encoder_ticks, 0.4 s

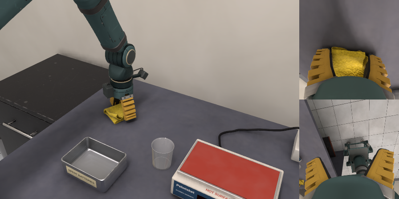R joints -35 42 -4 88 -16 62 41, 529 76 262, 0 0 -100, 0 -100 0, 87. L joints 81 35 -6 96 3 30 -27, 101 694 10, 0 0 -100, 88 -48 0, 68. Torso joints 107. Camera 530 104 537, -41 73 -56, 87 50 2
1652,2527,2000,3049,1864,2750,2510,87,2974,2449,1984,3136,2085,2384,1746,68,107

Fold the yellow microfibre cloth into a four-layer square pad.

1653,2528,2000,3048,1864,2750,2510,87,2946,2442,1956,3148,2067,2370,1770,67,107
